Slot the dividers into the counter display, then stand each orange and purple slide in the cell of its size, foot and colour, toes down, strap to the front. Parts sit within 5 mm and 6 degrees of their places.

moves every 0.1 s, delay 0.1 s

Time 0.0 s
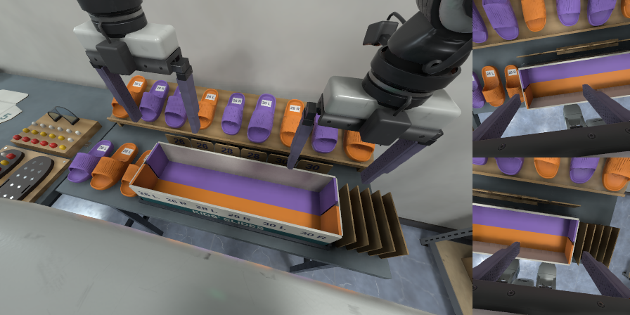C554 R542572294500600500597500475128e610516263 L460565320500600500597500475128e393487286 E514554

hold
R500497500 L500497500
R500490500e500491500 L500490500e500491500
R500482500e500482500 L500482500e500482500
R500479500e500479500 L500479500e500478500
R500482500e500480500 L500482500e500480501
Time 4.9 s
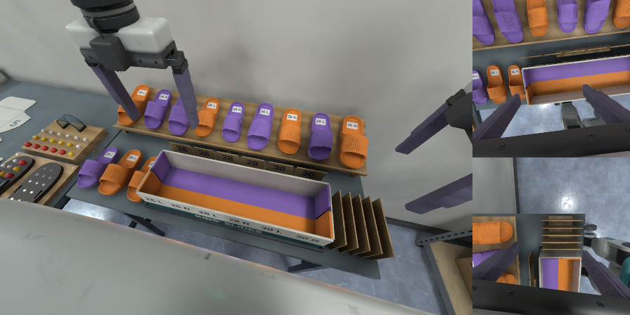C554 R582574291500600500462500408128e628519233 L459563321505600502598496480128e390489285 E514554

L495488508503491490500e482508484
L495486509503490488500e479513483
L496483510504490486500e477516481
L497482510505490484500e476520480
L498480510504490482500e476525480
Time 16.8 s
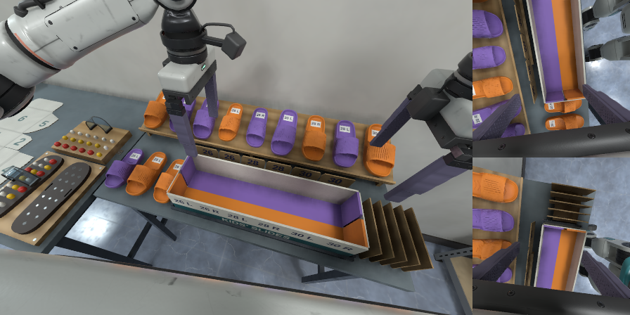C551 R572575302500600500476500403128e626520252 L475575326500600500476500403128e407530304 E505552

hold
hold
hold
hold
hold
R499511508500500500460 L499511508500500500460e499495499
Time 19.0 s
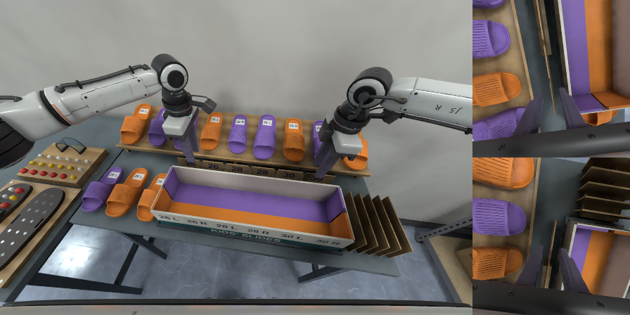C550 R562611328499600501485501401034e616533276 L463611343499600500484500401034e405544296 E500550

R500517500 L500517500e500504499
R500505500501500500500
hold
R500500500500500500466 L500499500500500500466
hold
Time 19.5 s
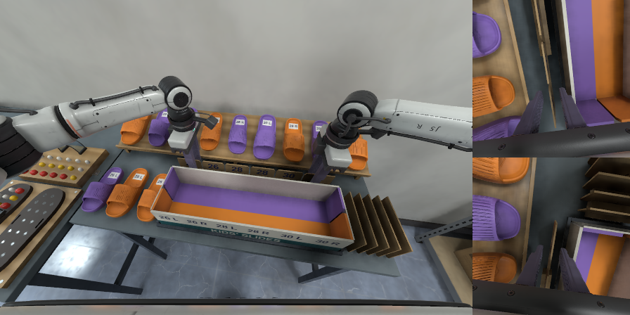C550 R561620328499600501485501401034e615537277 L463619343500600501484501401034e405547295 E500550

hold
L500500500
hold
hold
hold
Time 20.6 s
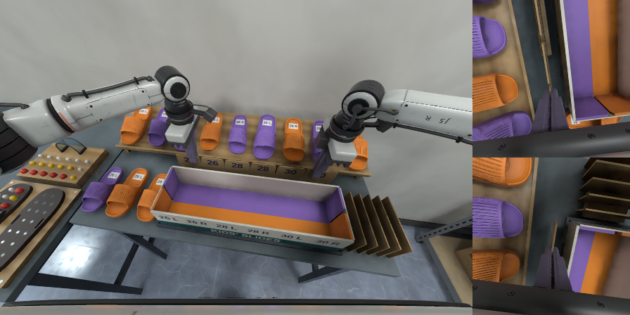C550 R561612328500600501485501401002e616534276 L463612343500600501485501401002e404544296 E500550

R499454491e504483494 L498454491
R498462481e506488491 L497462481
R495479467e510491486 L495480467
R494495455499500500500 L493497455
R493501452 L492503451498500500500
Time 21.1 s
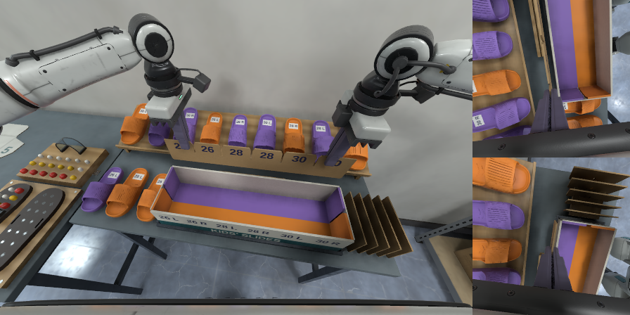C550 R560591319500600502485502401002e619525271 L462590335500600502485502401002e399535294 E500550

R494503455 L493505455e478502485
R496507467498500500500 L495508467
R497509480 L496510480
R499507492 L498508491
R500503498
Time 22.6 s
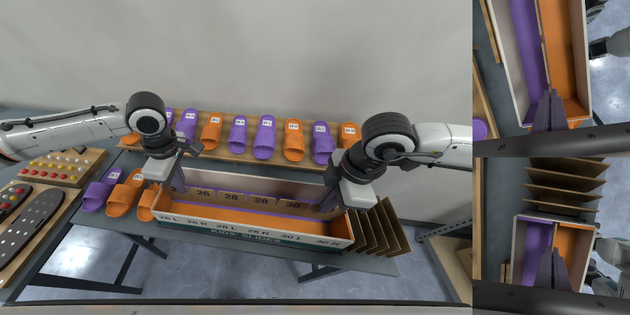C550 R557615299500600499484499401002e623534266 L458615314500600500484499401002e389546286 E500550

R500514500 L499512500
L500504500500500500500
hold
hold
R499499500500500500500
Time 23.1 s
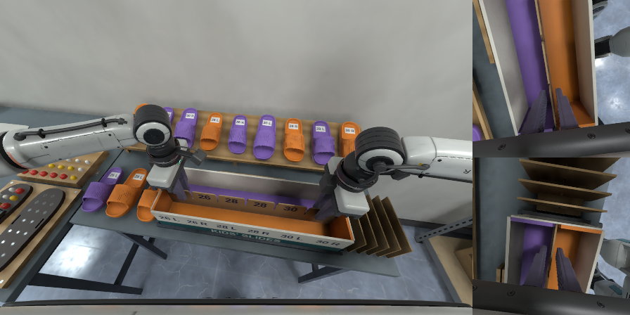C550 R557620299499600500484500401020e623537266 L458620315499600500484500401020e389549285 E500550

R499497500 L500499500500499500500
R500482500e501490499 L500498500500494500500e500497501
R501468500500499500500e502485496 L500496500500488500500
R504470500500493500500e503488494 L500495499500484500500
R507481500500486500494 L500495499500481500500
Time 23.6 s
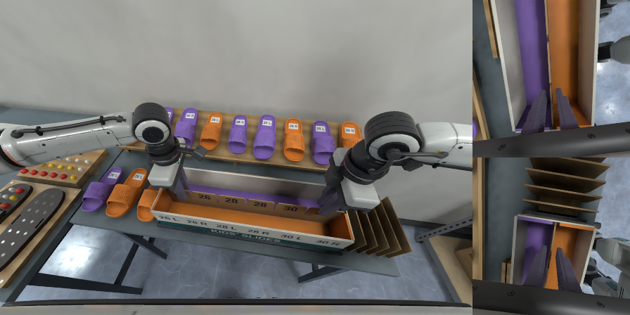C550 R557611299499600501487501401020e624534265 L458619315499600500497500400020e389548286 E500550

R509491500500483500500 L500496500500481500500
R510497500499482500500 L500495500500481500500
R510499501500482500500 L500495500500481500500
R509500500500482499500 L500496499500481500500
R509500500500482499500 L500496499500481500500
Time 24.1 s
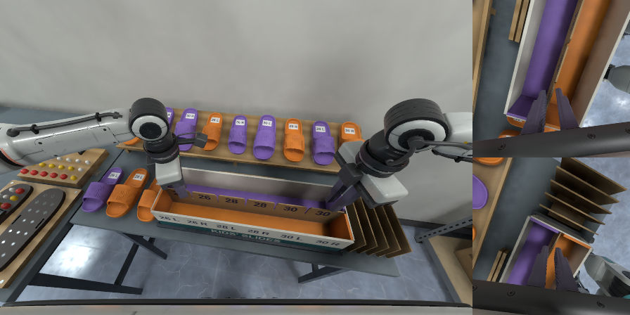C550 R562608299499600500519500402014e627532260 L458616314500600500533500406020e389548285 E500550

R509499501500482500500 L500495500500482500500
R510499500500482500500 L500495500500482500500
R510500500500482500500 L500495499500481500500
R510500500500482500500 L500494499500479500500
R510499500500482500500 L499494500500478500500
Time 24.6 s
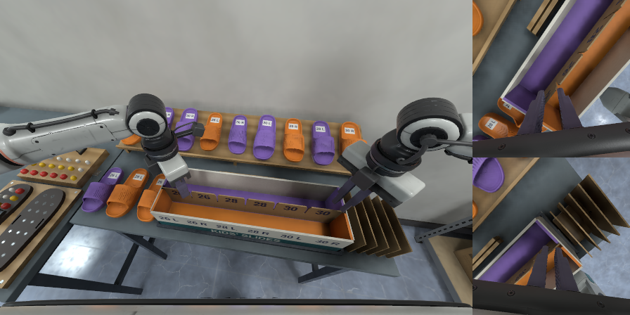C550 R567607299499600500552500415014e629533256 L458614314500600500562500422027e389549285 E500550

R509499499500481499500 L498495500500478500500e498496500
R509499499500482499500e502498494 L497495499500478501500
R509499500500482500500 L497494500500478501500
R509499501501482500500 L496494499500477502500
R509500500500482500500 L499496498500480501500
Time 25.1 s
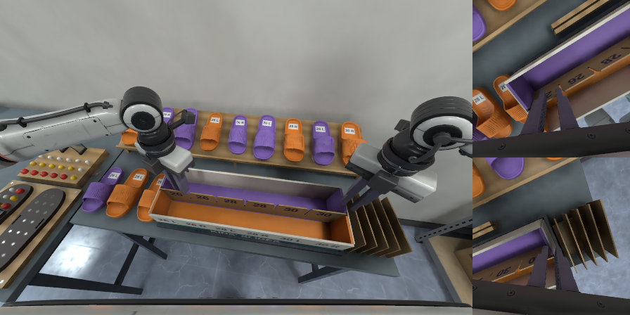C550 R573607299499600500578500438014e630532252 L458611314500600500587500451020e389547285 E500550

R509499500500482500500 L499495500500481500500
R510499500500482500500 L494496503501482500500
R510499500500482499500 L485497507502484500500
R509499500500482499500 L469498513503490499500
R508500500500483500500 L455501519504496499540
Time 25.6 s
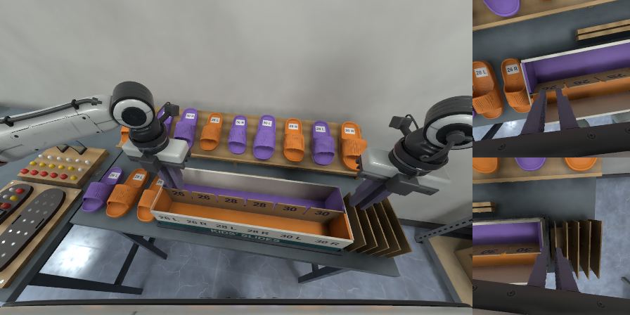C550 R578606299500600500595500468014e632533247 L453608316500600502598500482020e386547284 E500550

R506503500500488500500 L450502522505499499540
R504505500500493500500 L449502523506500499540
R502504500500496500500 L449502523506500499540
L450503522506500500540
L454508522505500500523
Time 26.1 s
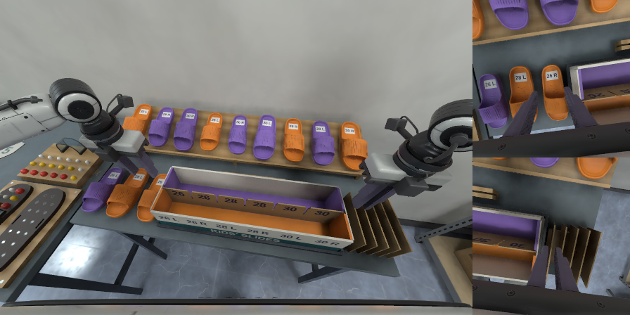C550 R580608299500600500599500485014e633533245 L425609328503599512599499485060e372545268 E500550

L461514520504500500500
L476520514503500500500
L491521508
L498513503
hold
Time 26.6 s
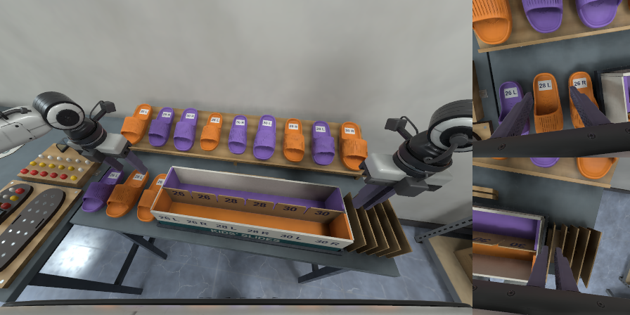C550 R581608299500600500599500485014e633533245 L411618336503599517599500484077e369546261 E500550

L501500500
hold
hold
hold
R500514500
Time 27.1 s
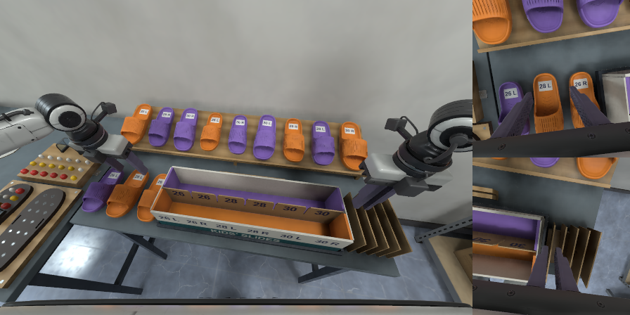C550 R580608299500600500599500485014e633533245 L411618336503599517599500484077e369546262 E500550

R501528500500501499500
R501529500
R500522500
R500512500
hold
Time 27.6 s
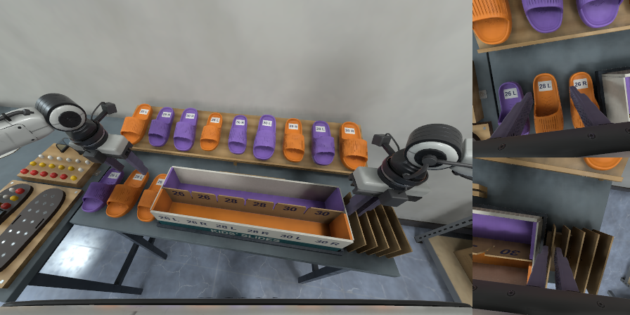C550 R581620299501600500599499484014e632536247 L411618336503598517599500484077e369546262 E500550

hold
R500500500500500501486
hold
R500500500500500500500
hold
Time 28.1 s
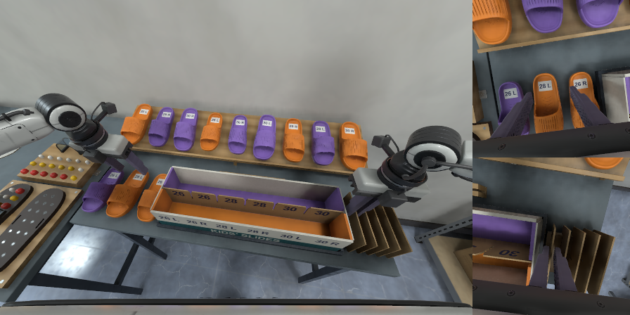C550 R581620299500600500599500484002e632536247 L411618336503598517599500484077e369546262 E500550

R500497500
R500481500
R500464500
R500453500
R498449500e499487499
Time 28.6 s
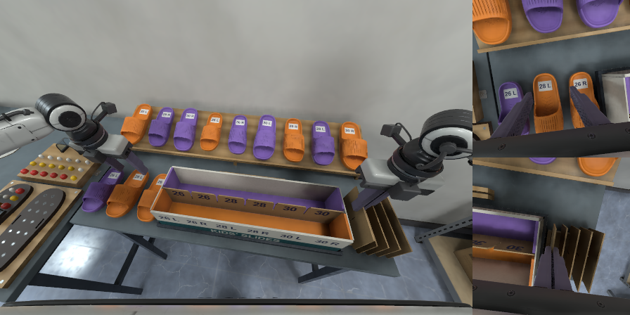C550 R581609299500600500599500484002e633535245 L411618336503598517599500484077e369546262 E500550

R487455502e495486513
R473466504e491486525 Le499496500
R459482506
R450495508
R446501509
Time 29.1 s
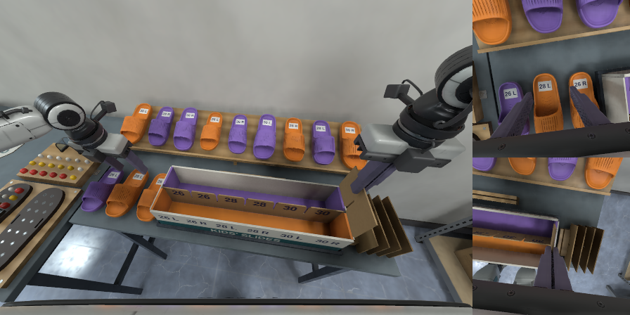C550 R567590301501600500599499484002e629527255 L411618336503598517599500484077e369545262 E500550

R446501509
R447501508e466491542
R446500508e463491539
R446500509e458493537
R446501509e456495533
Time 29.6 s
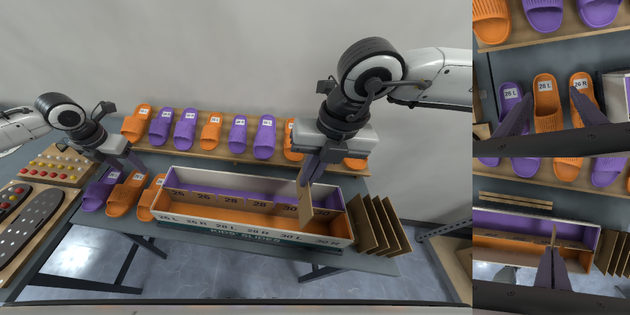C550 R537591306501600499599499484002e610522281 L411618336503598517599500484077e369545262 E500550

R447501509
R447500509
R447500509
R447501508
R446501508
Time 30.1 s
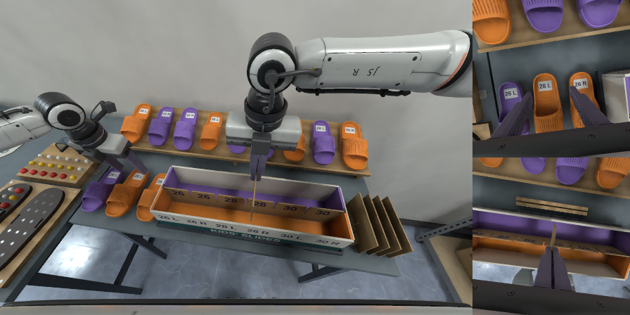C550 R508591311501600499599499484002e584520297 L411618336503599517599500484077e369545262 E500550

R446500509
R447500510
R448501510
R449501509
R452501508
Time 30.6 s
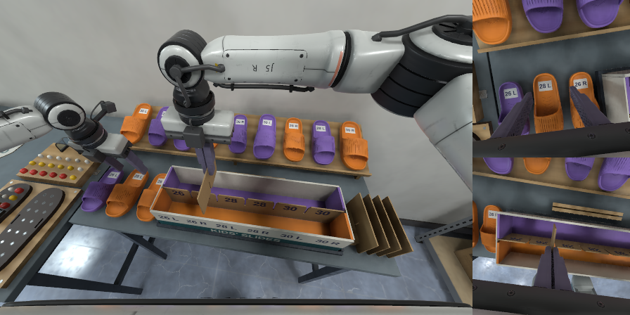C550 R478592316501600499599499484002e554522301 L411618336503599517599500484077e369545262 E500550

R465505506
R480509505
R493507504
hold
hold
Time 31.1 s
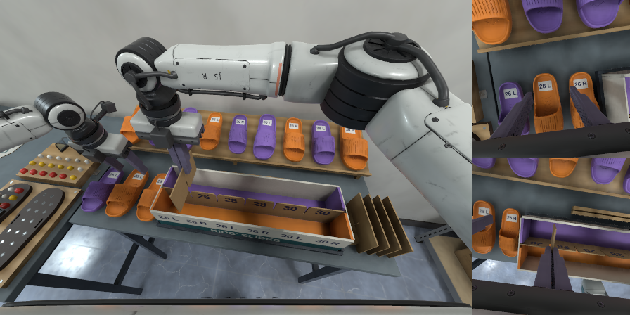C550 R464594318500600500599500484002e537525299 L411618336503598517599500484077e369545262 E500550

R500500500
R500501500
R500508500
R500517501
R500527501
R500534500
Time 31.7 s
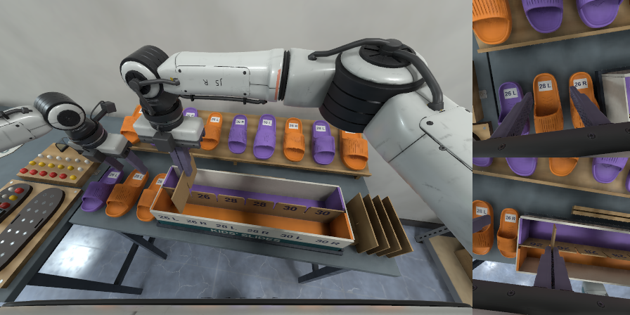C550 R465598318500600500599500484002e537527299 L411618336503598517599500484077e369545262 E500550

R500537500
R500536500
R500530500
R500522500501499501512
R500511500
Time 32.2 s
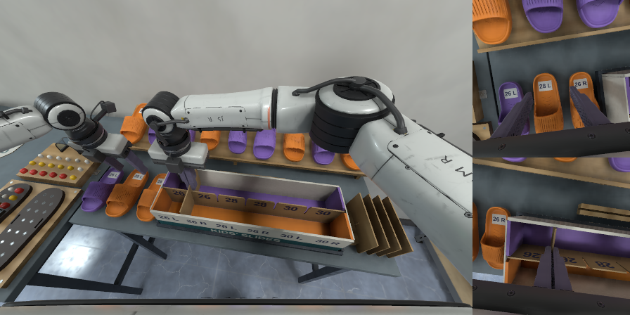C550 R465617318500600500599500484002e536537299 L411618336503599517599500484077e369545262 E500550

R501504500500500500500
hold
hold
hold
R500496500
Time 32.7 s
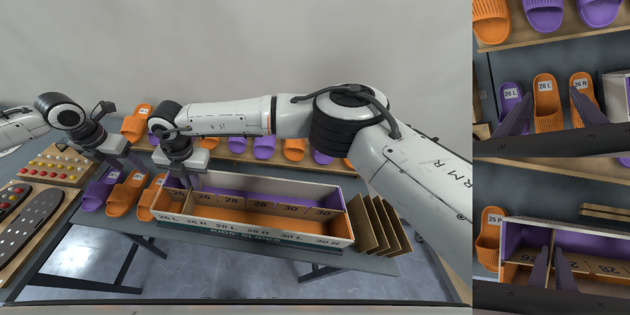C550 R465620318500600500599500485014e536538299 L411618336503599517599500484077e369545262 E500550

R500481500
R504466500e506478502 Le500499500
R520469497
R539480494
R551492492
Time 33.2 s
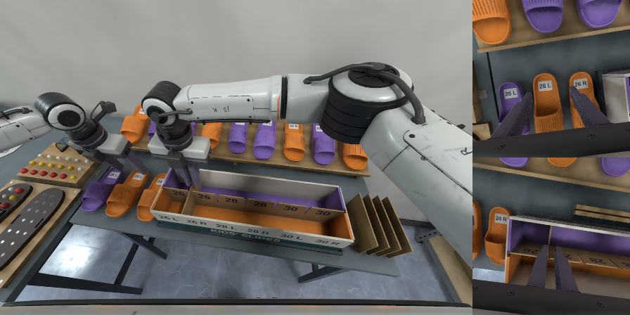C550 R469609318500600500599500485014e541531301 L411618336503598517599500484077e369545262 E500550

R554498491
R555500491
R555500491
R555501491
R555501491
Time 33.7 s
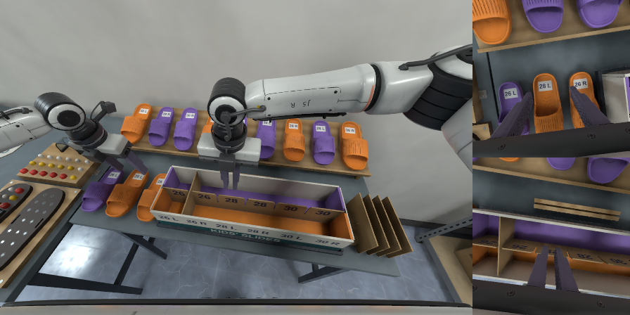C550 R497607313499600501599501485014e571527301 L411618336503598517599500484077e369544262 E500550

R556501491e550495482
R556501491
R555500491
R555501492
R555501492
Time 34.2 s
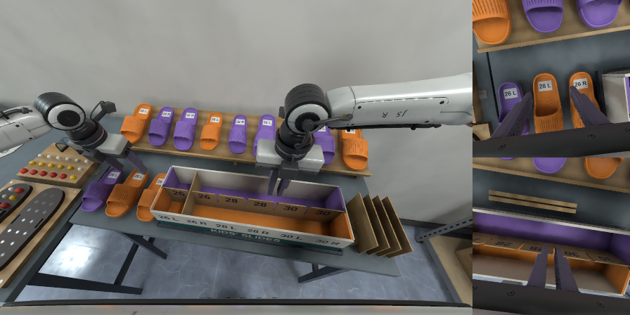C550 R528607308499600501599501485014e600526289 L411618336503598517599500484077e369544262 E500550

R554500491
R554500491
R554500491e536502454
R555500491e531502452
R554500492
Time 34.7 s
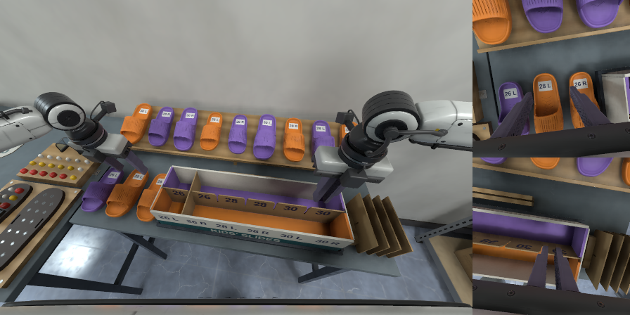C550 R558607303499600500599501485014e623528266 L411618336503598517599500484077e369545262 E500550

R553500492
R549501493
R536504494
R522507496
R510505499
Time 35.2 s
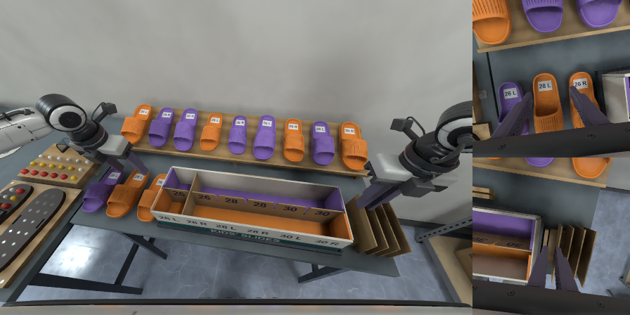C550 R584608298499600500599501485014e633532242 L411619336503598517599500484077e369545262 E500550

hold
hold
R500500500
R500502500
R500513500
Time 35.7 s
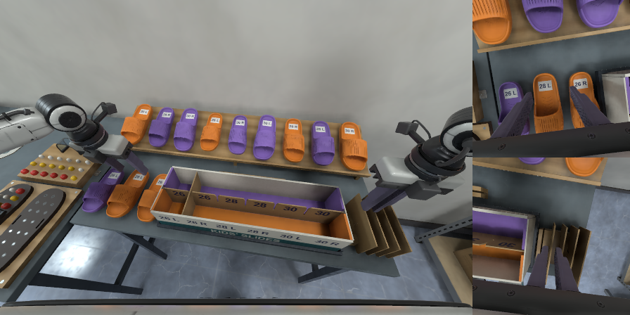C550 R587610298500600500599500485014e634533240 L411619336503598517599500484077e369545262 E500550

R500523500
R500524500
R500519500
R500511500
hold
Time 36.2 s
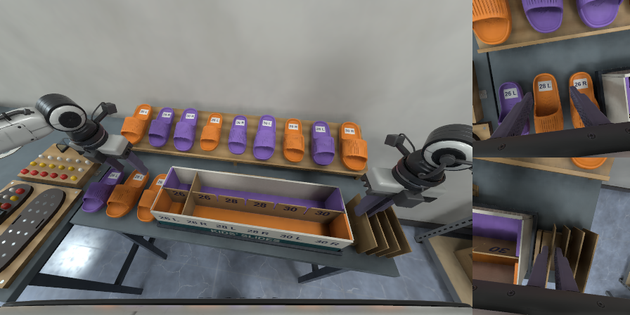C550 R587619298500600500599500485014e633534242 L411619336503598517599500484077e369545262 E500550

hold
R500499501501500499486
hold
R500500500500500500500
hold
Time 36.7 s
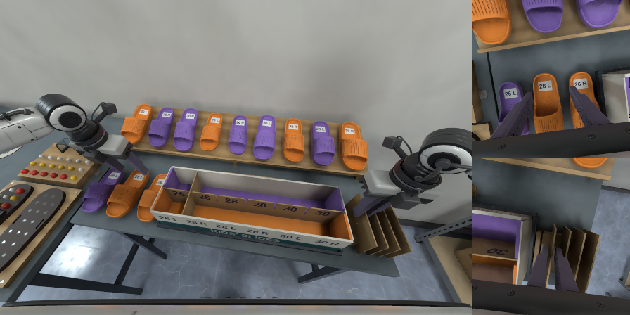C550 R587620298501600501599499485014e633535242 L411619336503598517599500484077e369545262 E500550

hold
hold
R500497500
R500482500
R500465500
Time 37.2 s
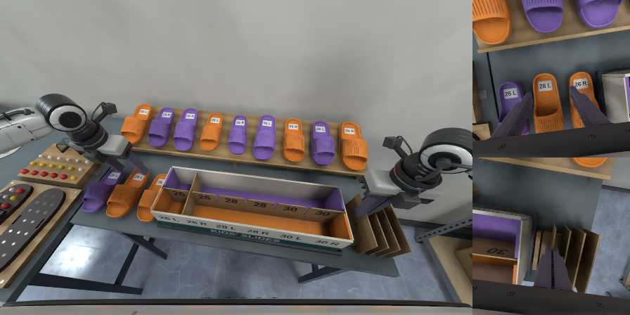C550 R587620298500600500599500485002e633535242 L411619336503599517599500484077e369545262 E500550

R500454499
R498450500
R487455502
R474464504e493486524
R461480506e489484535
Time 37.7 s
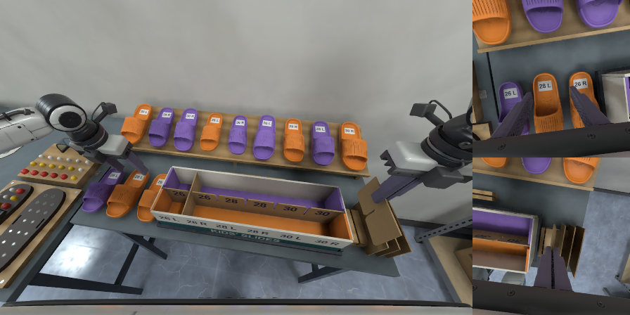C550 R585596299500600501599500485002e633531241 L411619336503598517599500484077e369545262 E500550

R452494508e483484543
R447502508e478486547
R447502509e474487546
R446501509
R446501508
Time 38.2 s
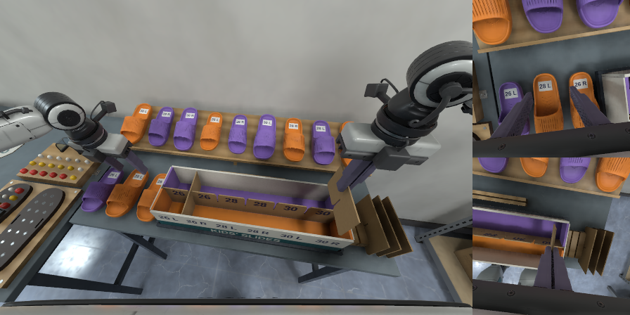C550 R559591303501600500599499485002e623522265 L411618336503598517599500484077e369544262 E500550

R447501508
R447501509e460492536
R447500509e458492532
R447500509e455495529
R447501508e455497525
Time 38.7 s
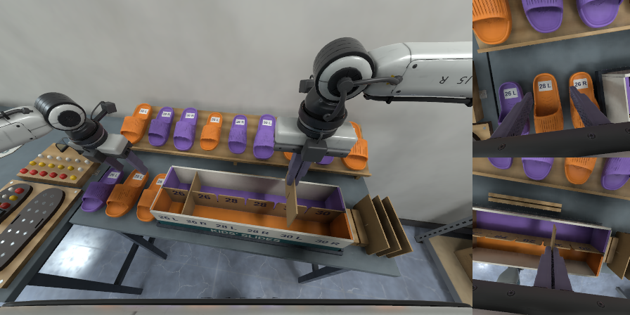C550 R530591308501600500599499485002e601517287 L411618336503599517599500484077e369545262 E500550

R448501508
R448500509
R447500509
R449501508
R453502508
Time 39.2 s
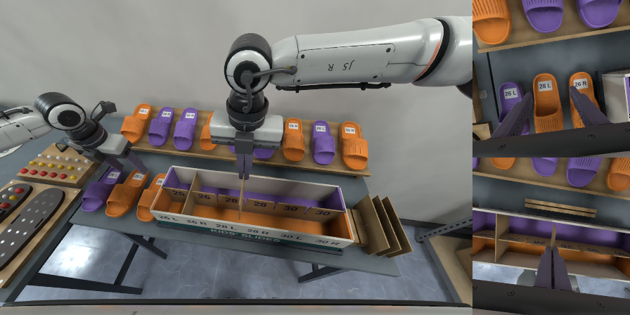C550 R500592313501600500599499485002e573517299 L411618336503599517599500484077e369544262 E500550

R467506506
R481509504
R493507503
R499502501
R500500500
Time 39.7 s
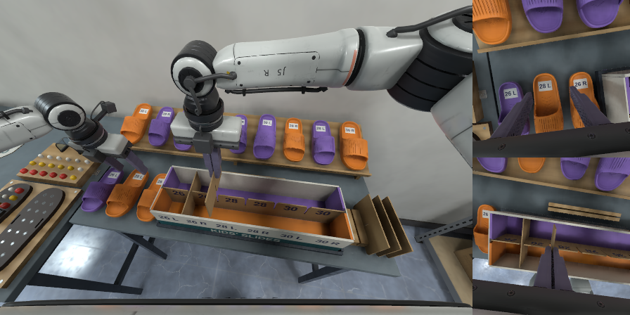C550 R484595315501600500599499485002e557520301 L411618336503599517599500484077e369544262 E500550

hold
R500502500
R501509501
R501517501
R500526500e500509501
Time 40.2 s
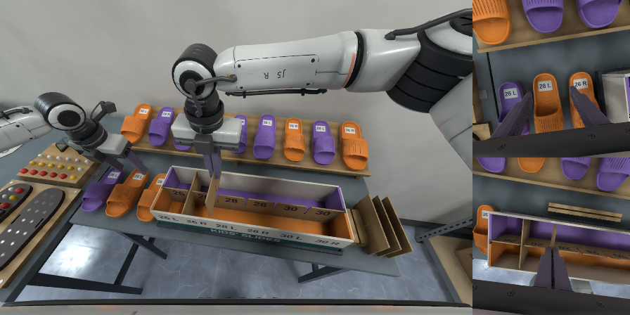C550 R485596315501600500599500485002e558521301 L411618336503598517599500484077e369545262 E500550

R500533500
R500537500
R500536500
R500530500
R500521500501501501512
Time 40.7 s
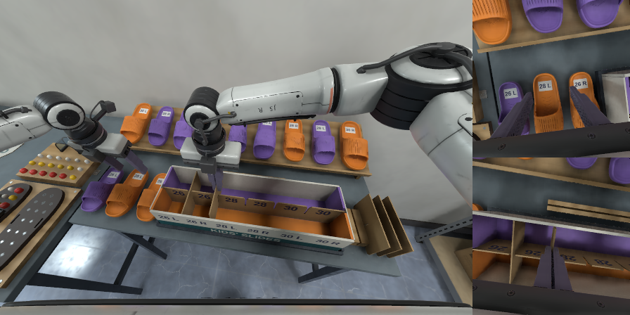C550 R485614315501600500599499485002e556528302 L411617336503598517599500484077e369544262 E500550

R500511500
R500503500500500500500
hold
hold
hold
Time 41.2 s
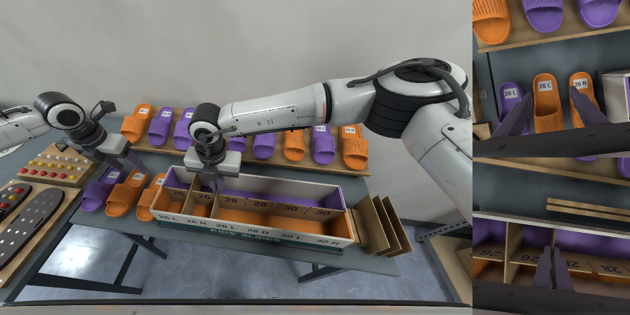C550 R485619316500600501599500484014e556532302 L411617336503598517599500484077e369544262 E500550

R500496500
R500481500
R504467500
R521469497
R539480493
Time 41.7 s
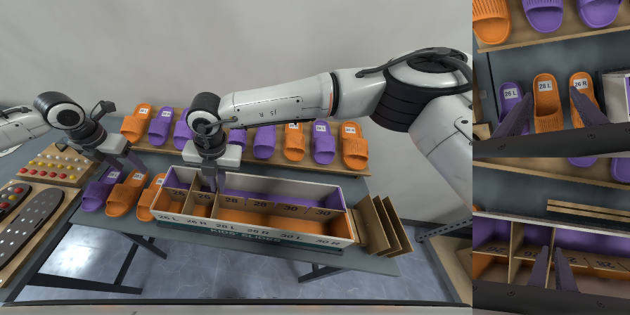C550 R485612316500600501599500484014e557528302 L411617336503599517599500484077e369544262 E500550

R549491492
R553498492
R554500491e550495486
R554500491e549495482
R554501491e549498478
